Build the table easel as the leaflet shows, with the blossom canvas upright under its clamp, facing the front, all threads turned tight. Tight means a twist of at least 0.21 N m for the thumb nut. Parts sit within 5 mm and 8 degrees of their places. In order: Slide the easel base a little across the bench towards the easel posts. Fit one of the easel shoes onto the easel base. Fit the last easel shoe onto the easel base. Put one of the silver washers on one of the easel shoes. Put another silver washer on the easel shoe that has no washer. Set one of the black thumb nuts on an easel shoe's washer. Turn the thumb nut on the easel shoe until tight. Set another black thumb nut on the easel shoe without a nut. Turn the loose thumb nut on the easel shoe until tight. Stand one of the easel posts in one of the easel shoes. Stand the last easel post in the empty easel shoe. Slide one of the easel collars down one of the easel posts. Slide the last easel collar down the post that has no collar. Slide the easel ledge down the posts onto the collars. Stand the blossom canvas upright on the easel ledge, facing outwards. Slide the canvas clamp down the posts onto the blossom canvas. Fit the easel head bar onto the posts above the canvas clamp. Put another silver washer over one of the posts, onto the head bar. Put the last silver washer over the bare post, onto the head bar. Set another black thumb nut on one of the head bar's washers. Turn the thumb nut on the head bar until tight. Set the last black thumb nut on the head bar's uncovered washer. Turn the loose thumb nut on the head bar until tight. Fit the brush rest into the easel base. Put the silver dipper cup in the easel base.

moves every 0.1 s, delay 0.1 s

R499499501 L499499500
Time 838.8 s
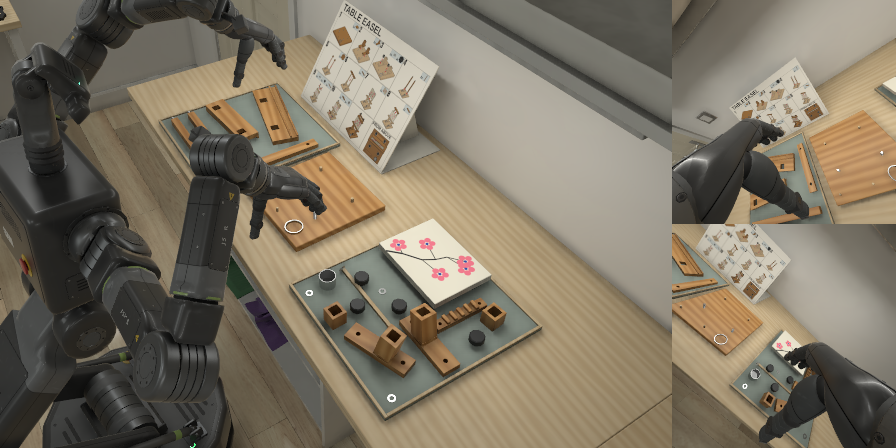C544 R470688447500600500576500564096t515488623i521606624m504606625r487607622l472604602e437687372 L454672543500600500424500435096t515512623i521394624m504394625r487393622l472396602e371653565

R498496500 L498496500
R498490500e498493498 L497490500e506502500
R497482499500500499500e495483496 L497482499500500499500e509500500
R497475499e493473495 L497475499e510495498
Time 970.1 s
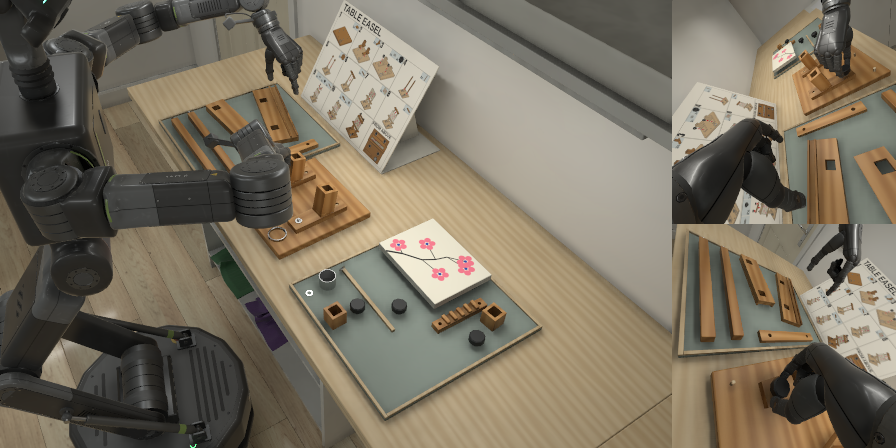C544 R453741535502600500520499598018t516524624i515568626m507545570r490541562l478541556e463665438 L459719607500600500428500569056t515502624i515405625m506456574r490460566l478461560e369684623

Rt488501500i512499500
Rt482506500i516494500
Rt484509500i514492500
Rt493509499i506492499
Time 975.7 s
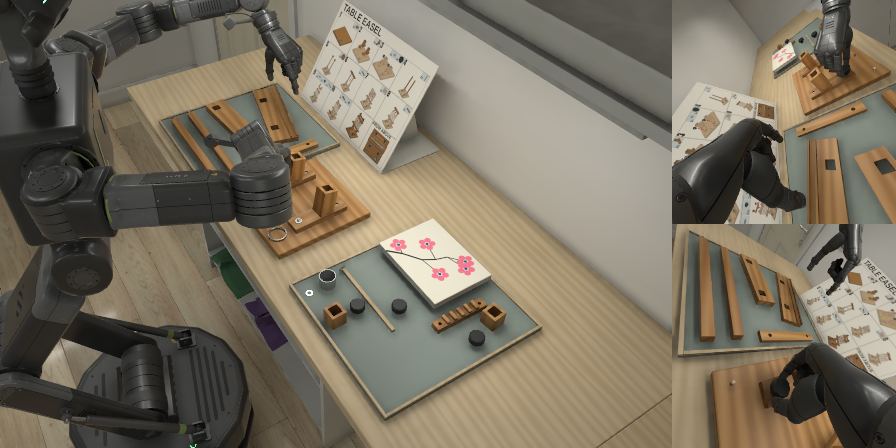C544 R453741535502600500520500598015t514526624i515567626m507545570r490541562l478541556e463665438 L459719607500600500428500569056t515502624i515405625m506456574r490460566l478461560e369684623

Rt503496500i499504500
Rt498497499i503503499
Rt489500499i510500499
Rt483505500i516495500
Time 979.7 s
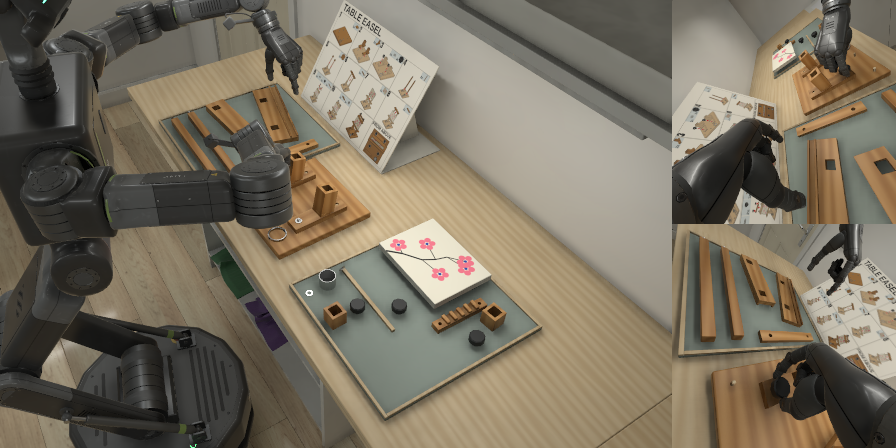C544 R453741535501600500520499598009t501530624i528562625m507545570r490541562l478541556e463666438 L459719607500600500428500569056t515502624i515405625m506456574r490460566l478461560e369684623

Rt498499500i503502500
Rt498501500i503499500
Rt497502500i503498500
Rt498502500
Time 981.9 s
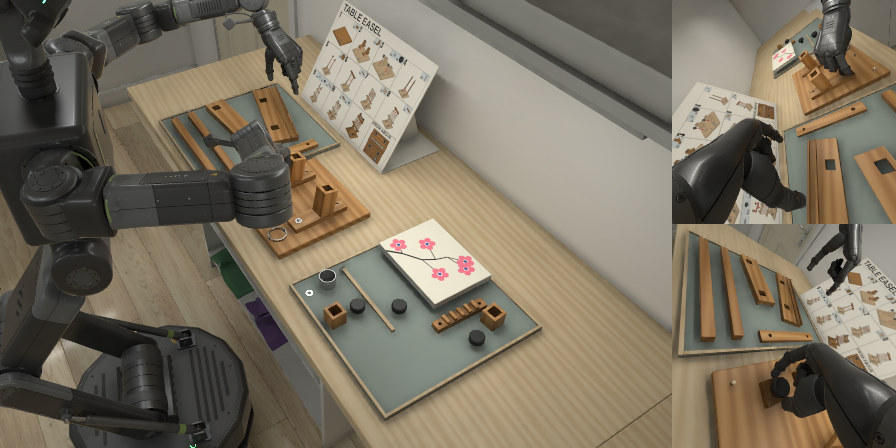C544 R453741535502600500520500598008t497530624i533562625m507545570r490541562l478541556e463665438 L459719607500600500428500569056t515502624i515405625m506456574r490460566l478461560e369684623

Rt513492500i487508500
Rt515494500i486505500
Rt498501500i501499500
Rt502500500i497501500m500499503r500500502l500499501
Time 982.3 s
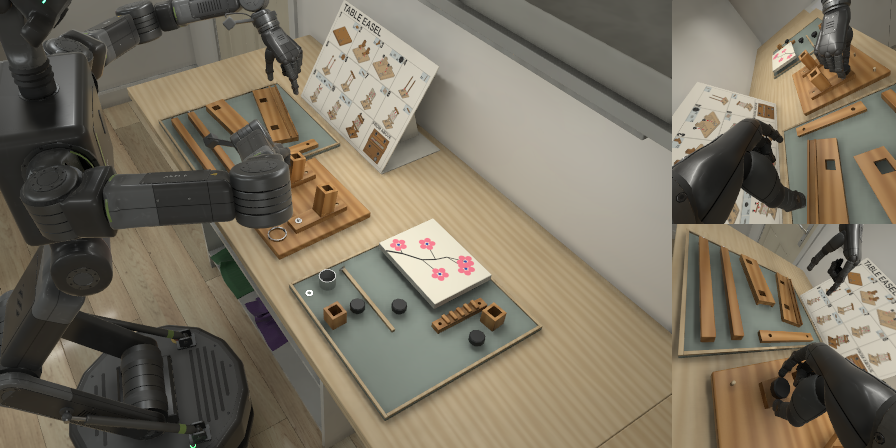C544 R453741535502600500520500598021t512522624i519571625m507545570r490541562l478541556e463665438 L459719607500600500428500569056t515502624i515405625m506456574r490460566l478461560e369684623

Rt504499500i496502500m500499504r500499503l501498503
Rt507503500i492504500r500499504l501498504
R500499498500500501500t504505500i497498500r500500502
R500498498i499496500l500500501
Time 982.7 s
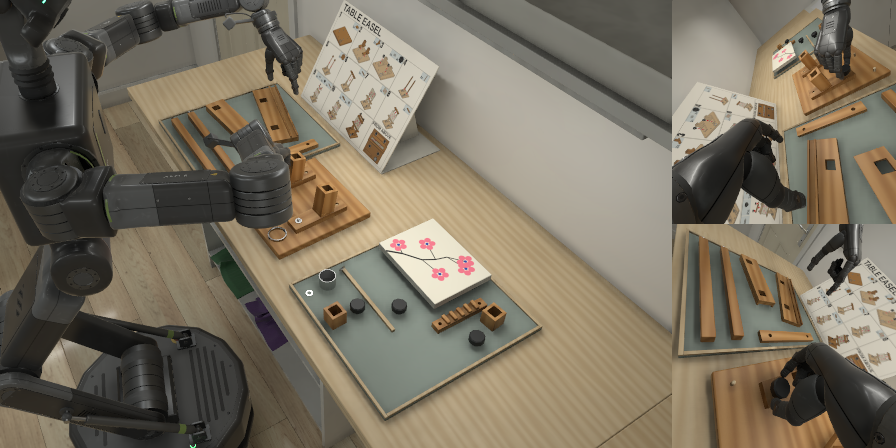C544 R453741535502600500520500598020t514524624i515573625m507544574r490540566l479539559e463665438 L459719607500600500428500569056t515502624i515405625m506456574r490460566l478461560e369684623

R500498498500500501500t501499500i500495500
Ri500495500
Rt501509498i501491498
Rt502524493i503478493m500500497r500500497l500500498
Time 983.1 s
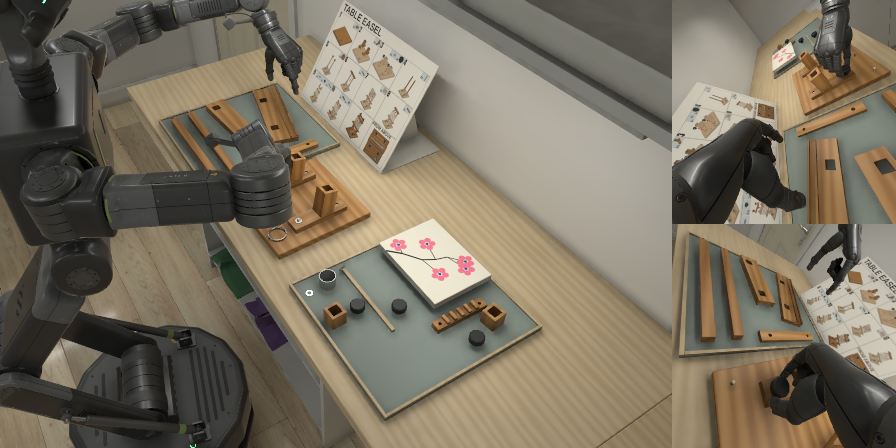C544 R453741535500600500521500598017t515525624i515568626m507544574r490540566l479539560e463665438 L459719608500600500428500569056t515502624i515405625m506456574r490460566l478461560e369684623

Rt504533488i505469487l501500497
Rt503532488m500500497r500500497
Rm500500497r500500497l501501497
Rt502523493i504477492m500500497r500500497
Rt501515496i503485495m500500497r500500497l500500498
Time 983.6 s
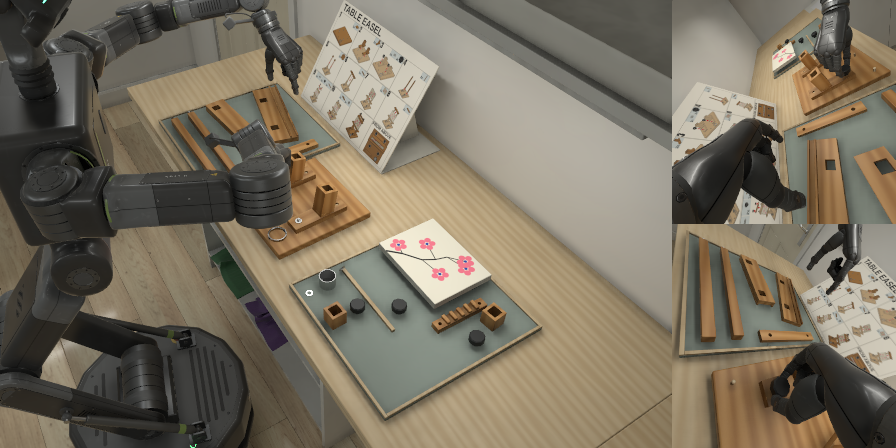C544 R453741535500600500521500598014t515527624i515567625m507544570r490540562l479539556e463665438 L459719607500600500428500569056t515502624i515405625m506456574r490460566l478461560e369684623

Rm500500497r500500497l500500498
Rm500500497l500500498
Rt501518495i503482495m500500497r500501497l500501498
Rt501522493i503478493m500500497l500501498
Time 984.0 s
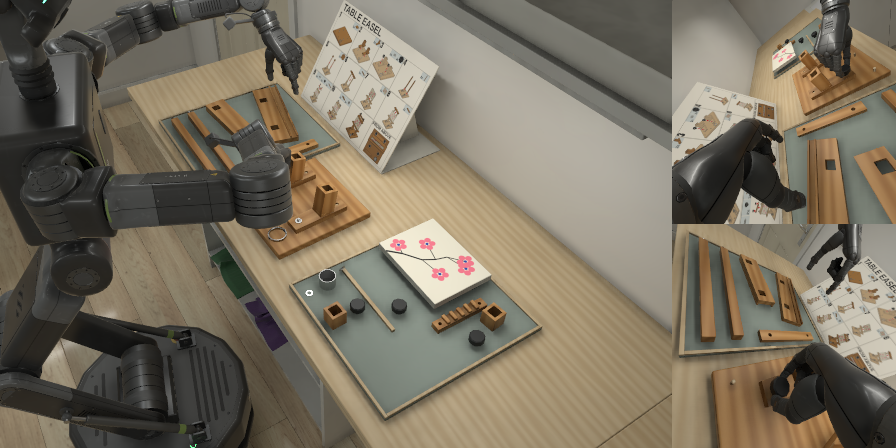C544 R453741535500600500521500598014t515527624i515568625m507544566r491540559l479540553e463665438 L459719607500600500428500569056t515502624i515405625m506456574r490460566l478461560e369684623

R498498499500502500500t502528490i504472490m500501498
R498499499500507500500t503531488i505469487r499501499l500501499
R499499498500512500500t503535486i505466485
R499498498501516500500t504534486i506467485r499502499
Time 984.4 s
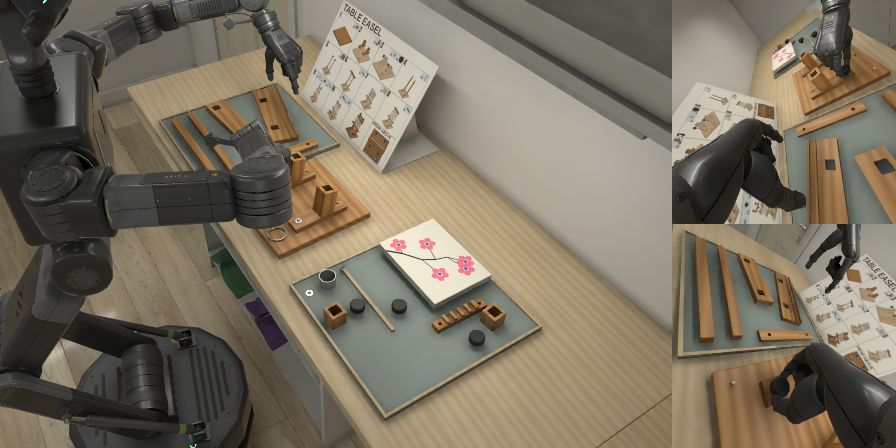C544 R453741535500600500524500597014t514527624i515567625m507545563r490541556l478541551e463666438 L459719607500600500428500569056t515502624i515405625m506456574r490460566l478461560e369684623

R500498498501517500500t504526491i504474490m500501499l500501499
R500498499500518500500t504518495i502481494m500501498r500501499
R501498499500517500500t506515496i503484495m500500499r500501499
R501498498500517500500t506520494i503480494e499503511
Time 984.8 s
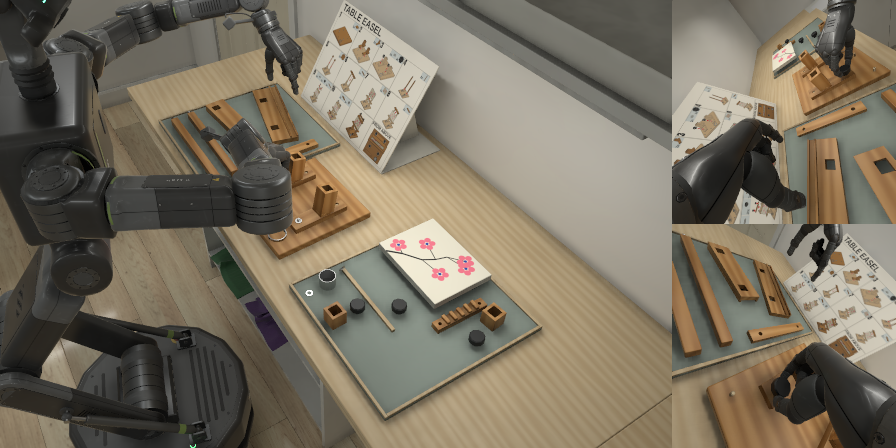C544 R453741535500600500544500590014t512527624i515567625m507546562r490543555l478542550e463669439 L459719608500600500428500569056t515502624i515405625m506456574r490460566l478461560e369684623

R500499498500517500500t507524492i503477492
R500499498500517499500t507528490i503473490m500500501r500500501
R500498498500518499500t508531488i504470488l500499501
R500498498500518499500t509535485i505467485
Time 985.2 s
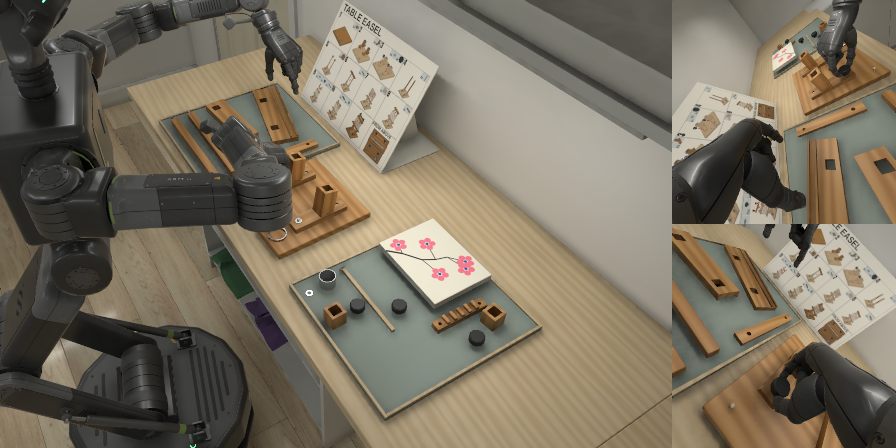C544 R453741535500600500562500578014t512527624i516567625m507545562r490543555l478543550e463671442 L459719608500600500428500569056t515502624i515405625m506456574r490460566l478461560e369684623

R500498498500518500500
R499498498500517500500i503467484
R500498498500517500500t511534485e498502515
R500498498499517500500
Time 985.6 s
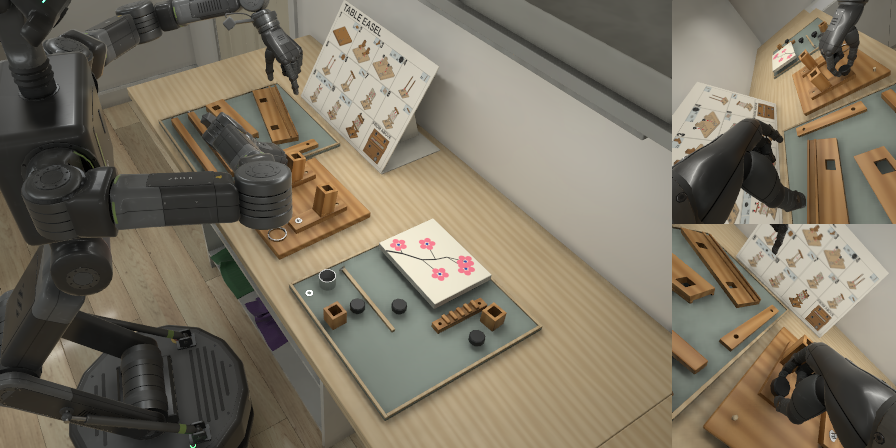C544 R453741535500600501578500562013t510528623i518567625m507545563r490543556l478542551e463674446 L459719607500600500428500569056t515502624i515405625m506456574r490460566l478461560e369684623

R500498498499517500500
R500498498499518499500t513535485i505468486
R500498498500517499500
R500498498500513500500
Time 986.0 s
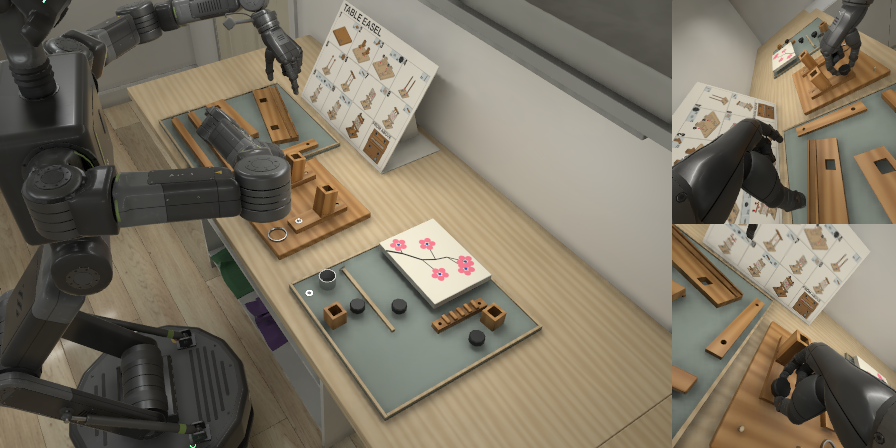C544 R453741535500600500590500544013t510528624i516566625m507545563r490543556l478542551e462675452 L459719608500600500428500569056t515502624i515405625m506456574r490460566l478461560e369684623

R500498498500509500500t514535485
R500498497500507500500
R500498497500506500500t515536484e498498508
R500498497500506500500
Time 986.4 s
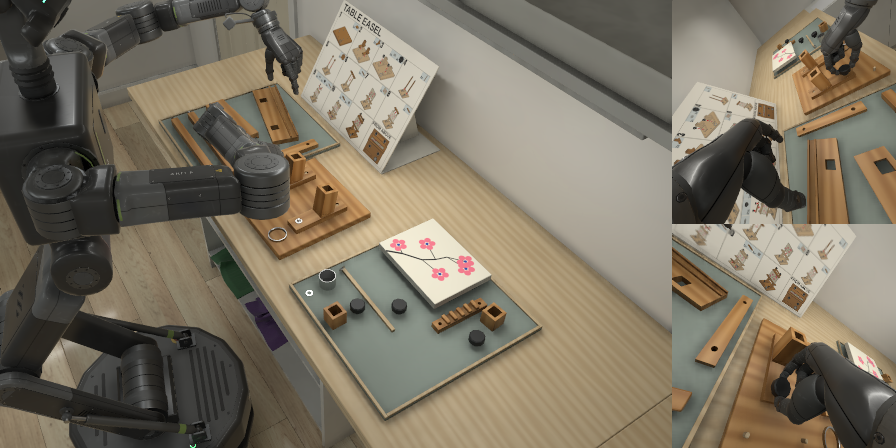C544 R453741535500600501595500531013t510528624i516566625m507545563r490543556l478542551e461676455 L459719608500600500428500569056t515502624i515405625m506456574r490460566l478461560e369684623

R500498498499506499500
Rt516536484
hold
R500498498500501500500
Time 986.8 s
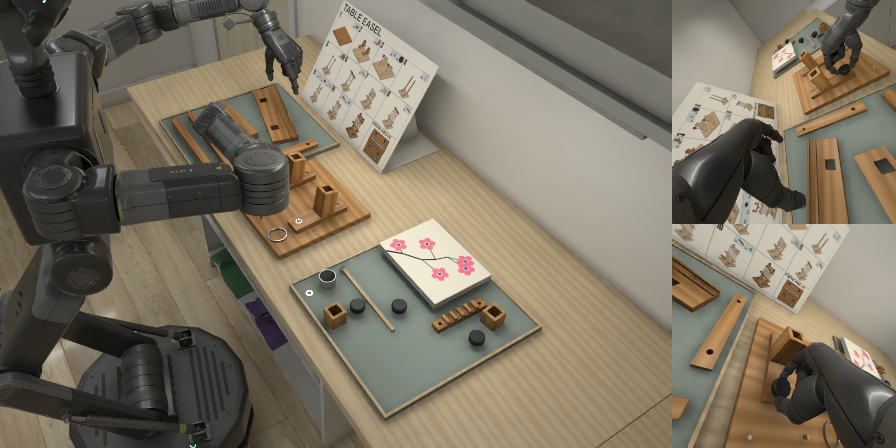C544 R453741535500600500597500526013t510528624i516566625m507545563r490543556l478542551e461676457 L459719607500600500428500569056t515502624i515405625m506456574r490460566l478461560e369684623

Rt517536483
Rt515533487i504471488
Rt508516496i501486496
Rt499500500i499500500
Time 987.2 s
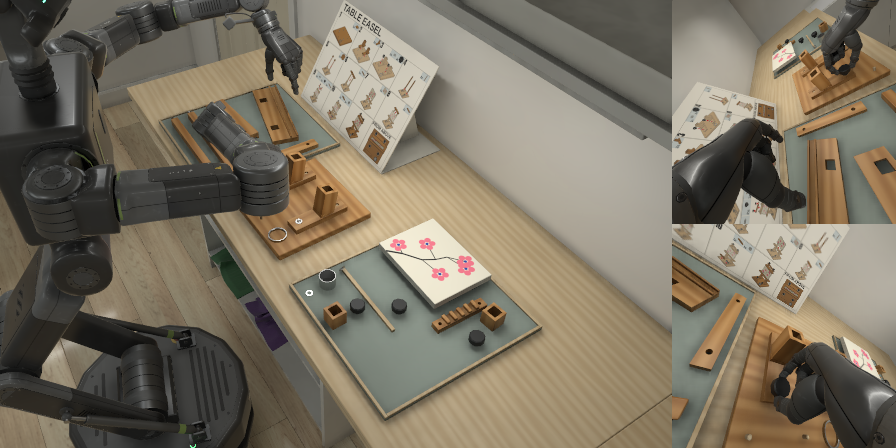C544 R453741534500600500597500525013t511528624i519566625m507545563r490543556l478542551e461676457 L459719607500600500428500569056t515502624i515405625m506456574r490460566l478461560e369684623

Rt499499500i498501500
Rt500499500i499502500
Rt500499500i499502500
Rt501497500i500503500
Rt503492500i499507500m500499505r500498503l501498502
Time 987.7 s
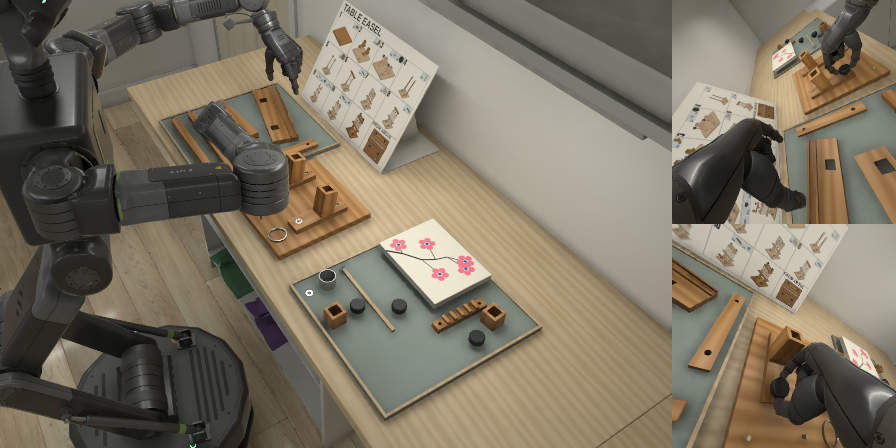C544 R454740534500600500597500525018t509525624i516569625m507545563r490543556l478542551e461676457 L459719607500600500428500569056t515502624i515405625m506456574r490460566l478461560e369684623

Rt504494500i499505500m500498507r500499503l501499503
Rt504497500i499502500m499498507r500498506l501498506
Rm499500506r500499504
Rm500500504l500500502
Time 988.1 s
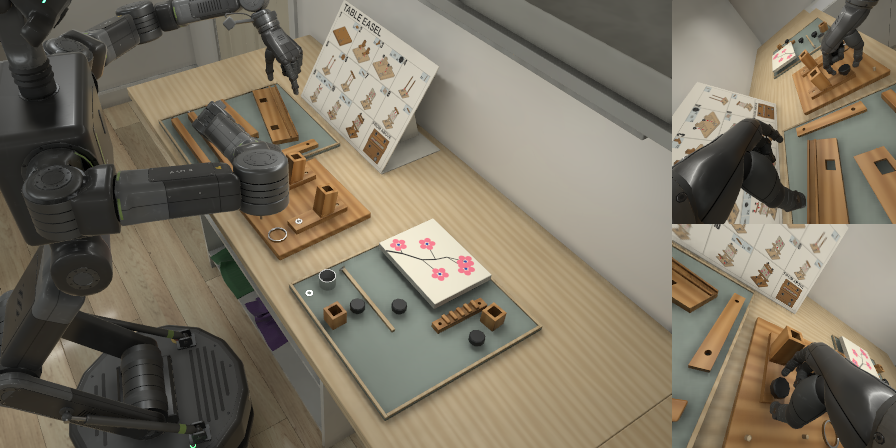C544 R453740534500600500597500525026t513518624i515575625m507543569r490542560l478540555e461676457 L459719607500600500428500569056t515502624i515405625m506456574r490460566l478461560e369684623

Rm500501503r500500502l500500502
Rm500500502r500500502
Rt501500500r500500502
Rr500500502l501500501
R499498497
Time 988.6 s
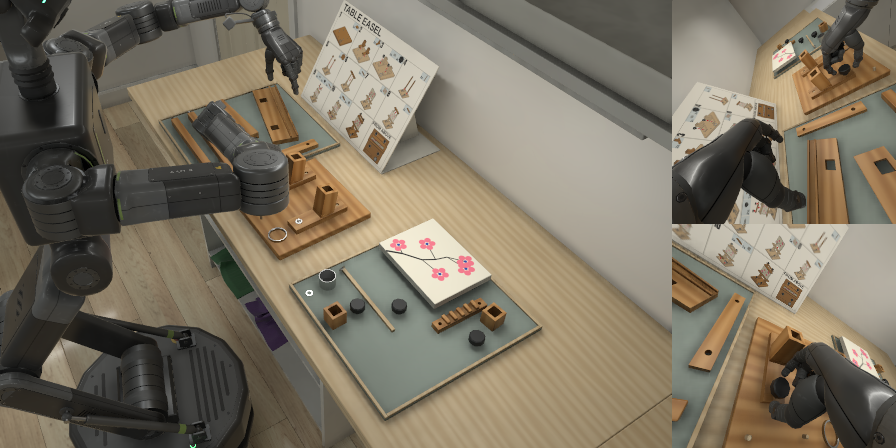C544 R453740534500600500597500525026t515518624i515574625m506543574r490541564l478539559e461676457 L459719607500600500428500569056t515502624i515405625m506456574r490460566l478461560e369684623

R499494492500501500500r500499501
R500489485500502500500
R501488477501503500500
R502489468500504500500
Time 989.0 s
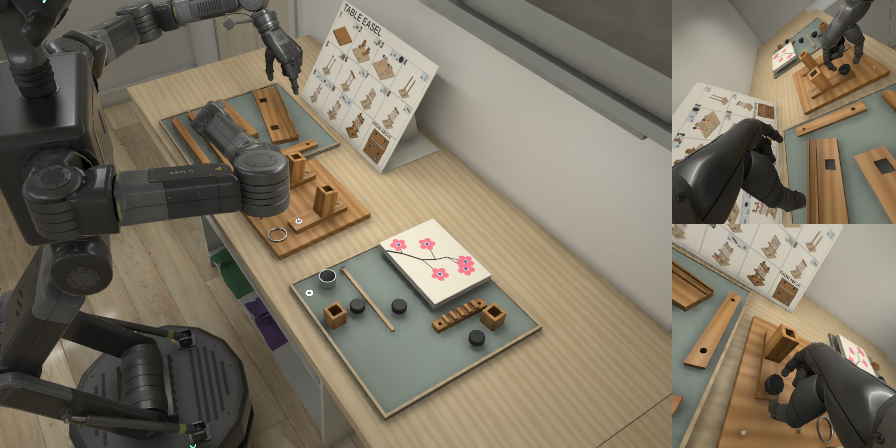C544 R453738531500600500597500523026t515518624i515574625m506543574r490540566l479539559e461675455 L459719608500600500428500569056t515502624i515405625m506456574r490460566l478461560e369684623

R505490457500506500500e506492464
R508490448500508500500e505491456
R512491442500510500500e503492449
R514493442500511500500e499494450
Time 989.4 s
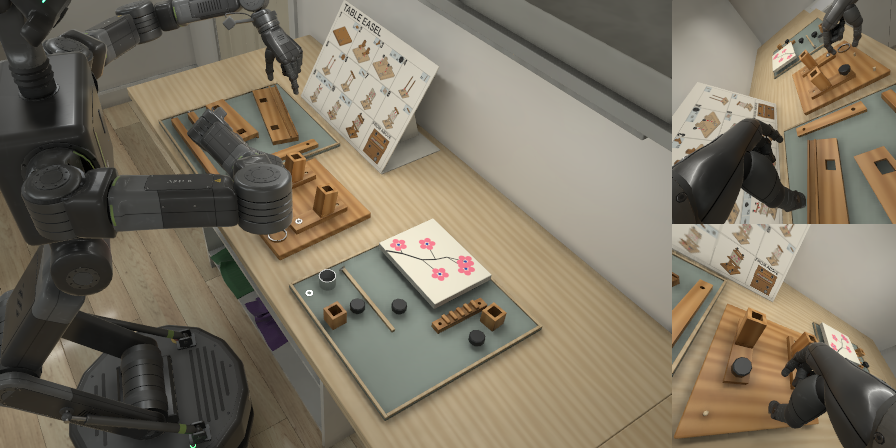C544 R456735515501600501599499515026t515518624i515574625m506543574r490540566l479539559e463672442 L459719607500600500428500569056t515502624i515405625m506456574r490460566l478461560e369684623

R517494443499513500500e497493449
R520495444499514500500
R523496445499516500500
R526496446500517500500
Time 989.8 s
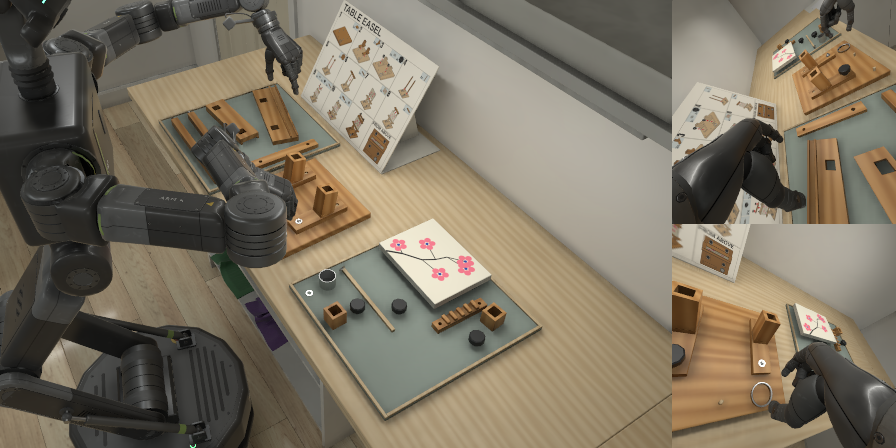C544 R462733493501600500600499498026t515518624i515574625m506543574r490540566l479539559e462670422 L459719607500600500428500569056t515502624i515405625m506456574r490460566l478461560e369684623

R529496447500517500500e485495453
R531497449500516500500e483495456
R533498451500516500500e482497460
R536498452500515500500e481498463
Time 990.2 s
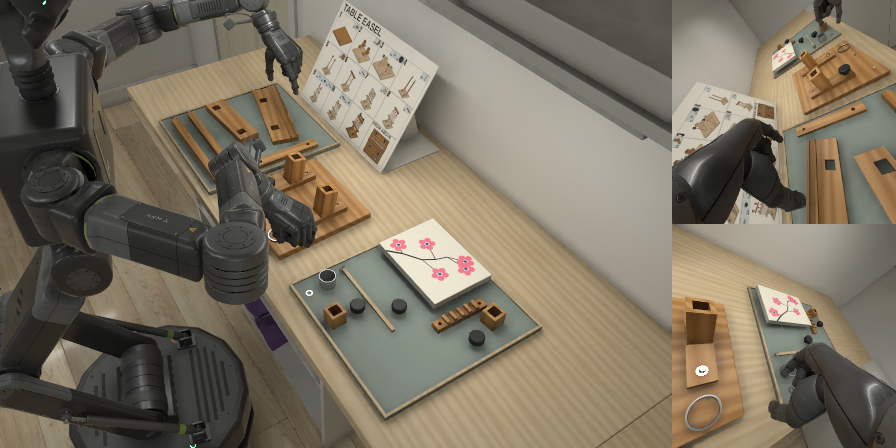C544 R473732474500600500597500476026t515518624i515574625m506543574r490540566l479539559e456669404 L459719607500600500428500569056t515502624i515405625m506456574r490460566l478461560e369684623

R539500454500514500500e482499468
R541500457499512500500e485497475
R542502460500510500500
R542503464500508499500
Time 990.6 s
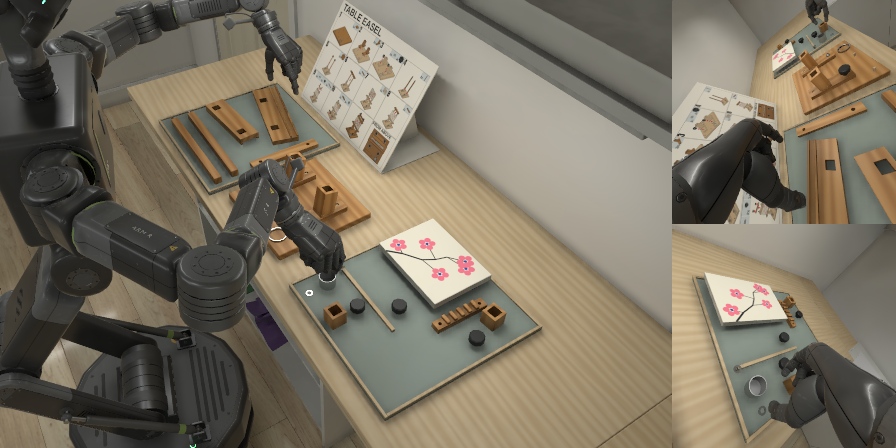C544 R488732457500600500592500460026t515518624i515574625m506543574r490540566l479539559e449668392 L459719607500600500428500569056t515502624i515405625m506456574r490460566l478461560e369684623

R537504471500506499500
R529505478500505499500
R520506486
R512506492500502499500
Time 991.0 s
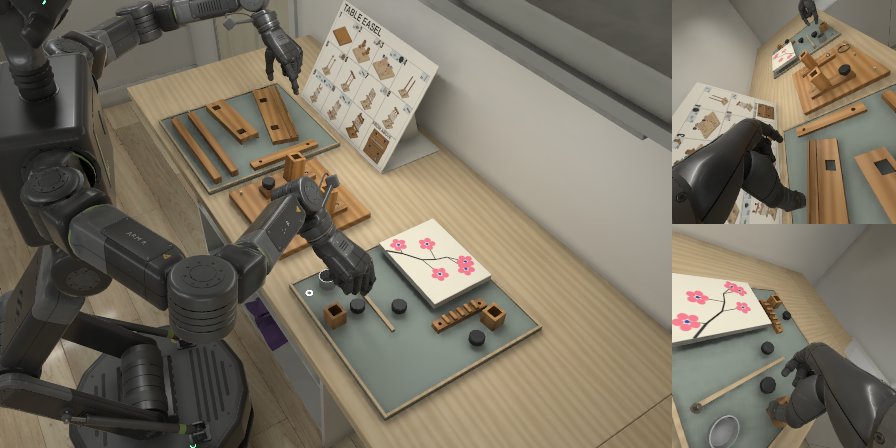C544 R502734446500600500588500453026t515518624i515574625m506543574r490540566l479539559e447669388 L460719607500600500428500569056t515502624i515405625m506456574r490460566l478461560e369684623

R505504497
hold
hold
R499499499
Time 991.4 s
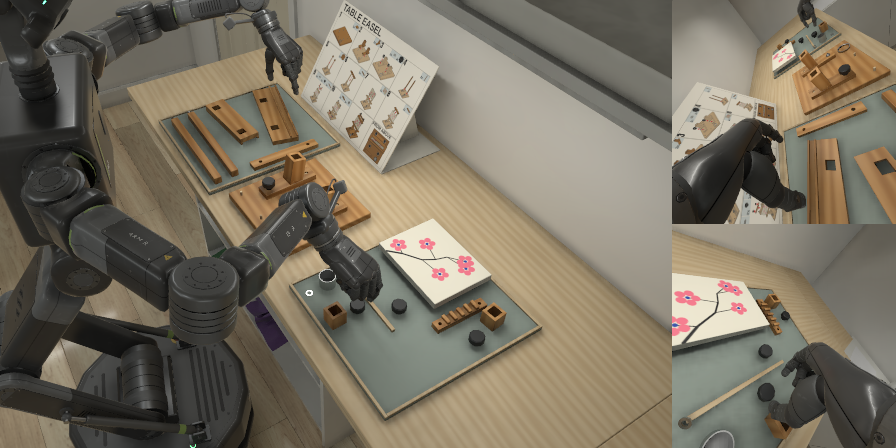C544 R504736445501600500588500452026t515518624i515574625m506543574r490540566l479539559e447670388 L459719607500600500428500569056t515502624i515405625m506456574r490460566l478461560e369684623

hold
R500504500
R499511501500501501500
R499518502
R499521501e504505506
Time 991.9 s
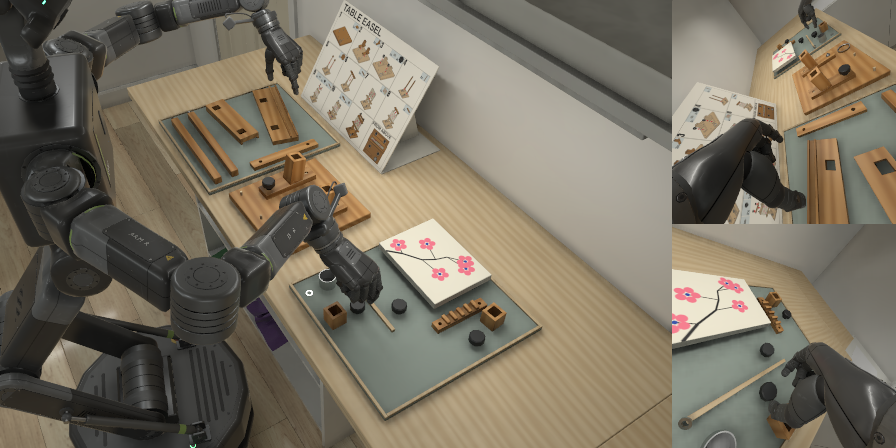C544 R504739445500600500587500451026t515518624i515574625m506543574r490540566l479539559e447671388 L459719607500600500428500569056t515502624i515405625m506456574r490460566l478461560e369684623

R499520500
R499517499
R499511499
hold
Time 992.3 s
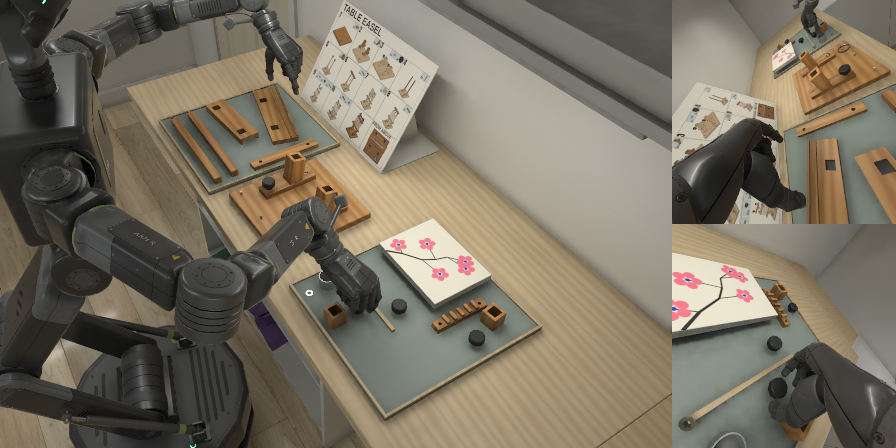C544 R504746446500600500587500451026t515518624i515574625m506543574r490540566l479539559e448673390 L459719607500600500428500569056t515502624i515405625m506456574r490460566l478461560e369684623

hold
R499499500
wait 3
R500499500
hold
hold
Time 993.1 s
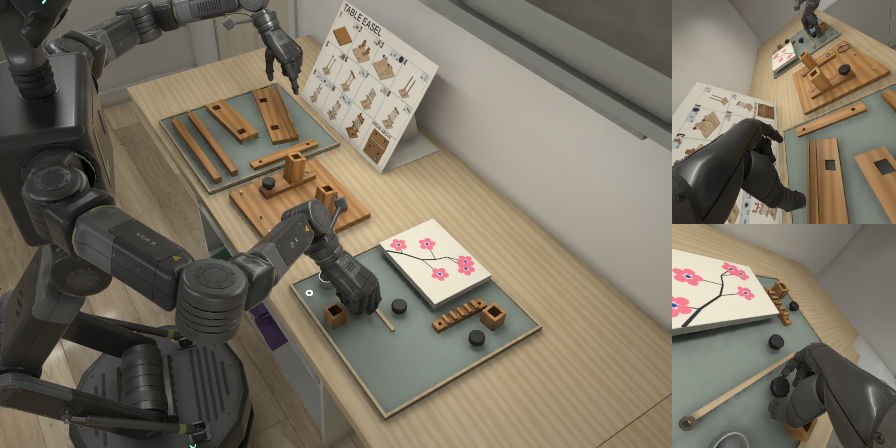C544 R504747446500600500587500451026t515518624i515574625m506543574r490540566l479539559e448674390 L459719607500600500428500569056t515502624i515405625m506456574r490460566l478461560e369684623

hold
Rt500503500i500496500
Rt500509500i500491500
Rt500502500i500498500
Rt501506499i501494499m500500499r500500499l500500499
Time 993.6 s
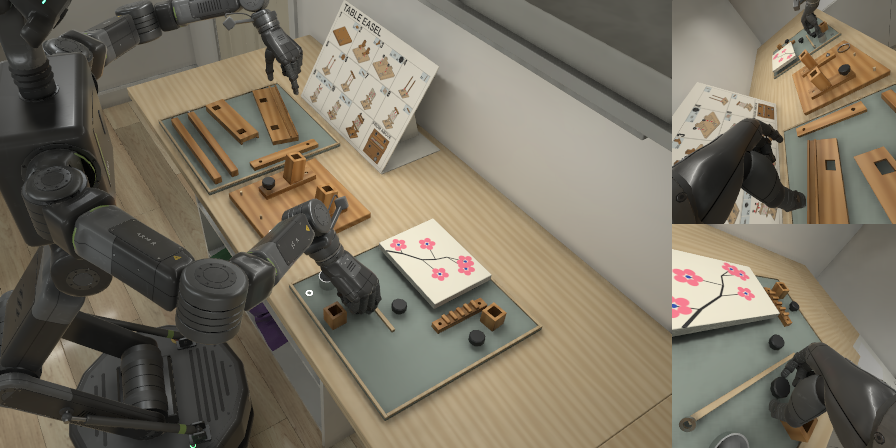C544 R504747446500600500587500451021t515522624i515571625m506543574r490540566l479539559e448674390 L459719607500600500428500569056t515502624i515405625m506456574r490460566l478461560e369684623

Rt501511498i502489497m500500497r500500497l500500497
Rt501515497i502486497
Rm500500497r500500497l501501497
Rm500500497r500500497
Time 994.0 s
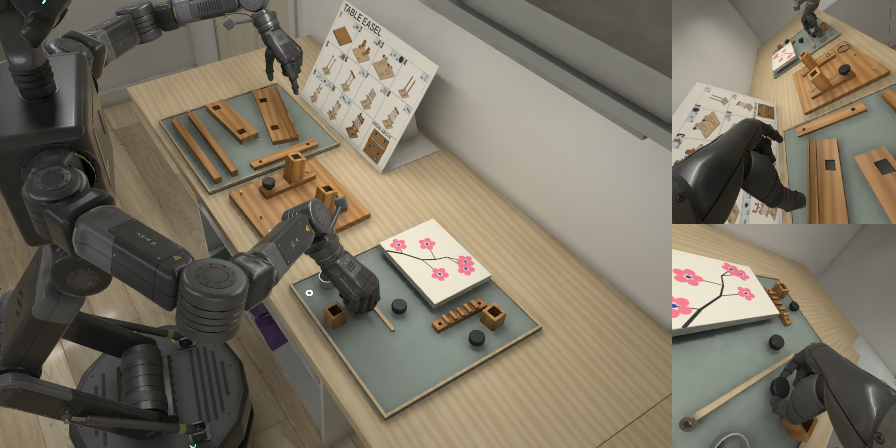C544 R504747446500600500587500451015t516525624i516567625m506543572r490540564l479539557e448674390 L459719607500600500428500569056t515502624i515405625m506456574r490460566l478461560e369684623

Ri501487496m500500497l501501498
Rm500500497r500500497l500500498
hold
Rm500500497r500501497l500500498
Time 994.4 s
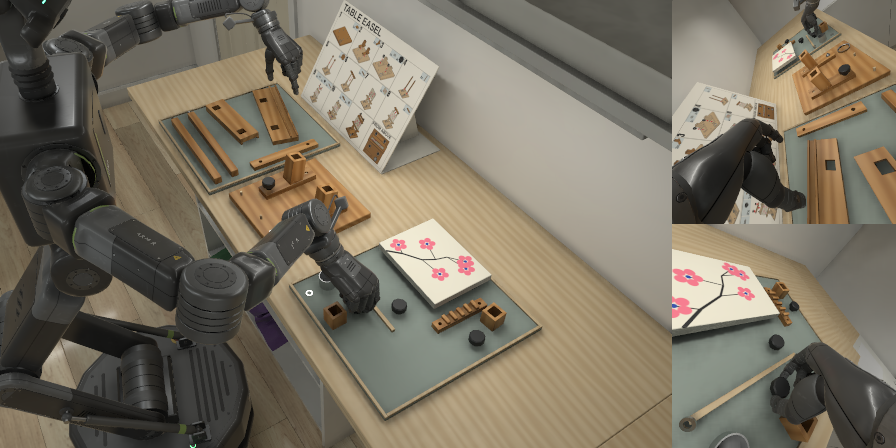C544 R504747446500600500587500451015t515526624i516567625m506543568r490540560l479540554e448674390 L459719607500600500428500569056t515502624i515405625m506456574r490460566l478461560e369684623

R499493499
R499484499m500500497l500501498
R498478502500498500500
R496479506500495500500i502488497m500501498r500501499l500501499
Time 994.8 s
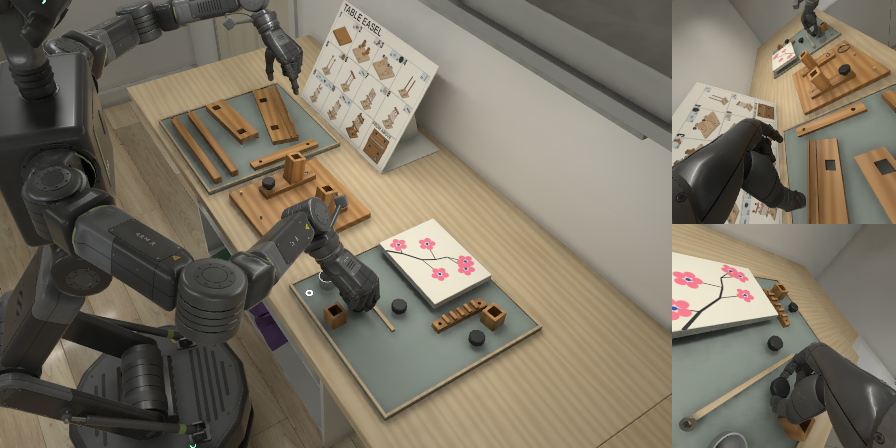C544 R504745446500600500587500451015t515526624i515567625m506543565r490541557l479540552e448673390 L459719607500600500428500569056t515502624i515405625m506456574r490460566l478461560e369684623

R491482515500491500500
R486485523499487500500
R481487532499481500500m500501500r499501499e504492505
R479488537500476500500
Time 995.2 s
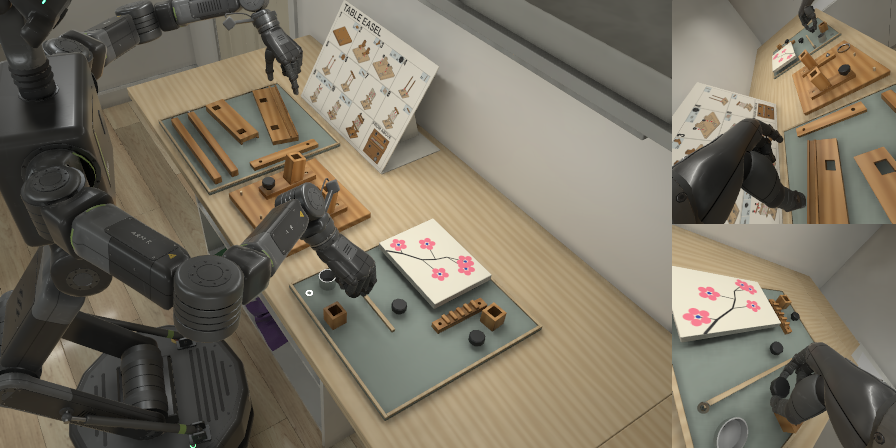C544 R502738451500600500592500460015t515526624i516567625m506544563r490541557l478541551e448671390 L459719607500600500428500569056t515502624i515405625m506456574r490460566l478461560e369684623

R479490537500473500500
R480492534500472500500
R482494531500472500500
R483496528500472500500
